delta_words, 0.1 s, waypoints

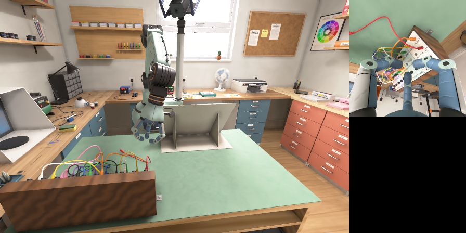R -107 314 527, -26 95 -16, 14 -13 -98, 24, tips 0 -20 133, 18 10 133, -17 10 132. Base. Camera 1339, 0 38 93, 100 -1 0

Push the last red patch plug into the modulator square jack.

R left 30 up 12 away 48 tipaway 11 ccw 27 tipleft 6 close 6t500503498i495497497m504498498 B500501500
